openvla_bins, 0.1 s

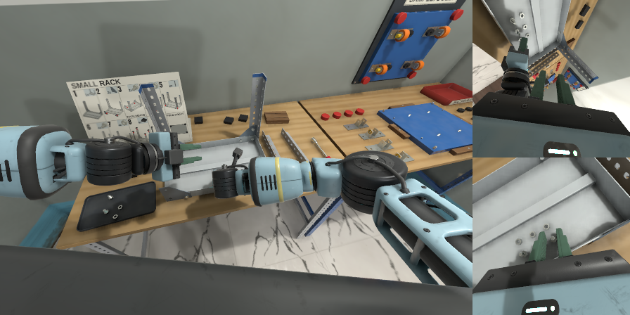R -11 68 661, 7 1 100, 99 7 -7, 21. L -113 -13 492, 59 -11 80, -3 -99 -11, 22. Base. Head 5 49. Camera 576, 0 -66 -75

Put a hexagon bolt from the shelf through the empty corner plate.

127 129 129 128 128 128 48 128 128 128 128 128 128 52 128 128 128 128 128
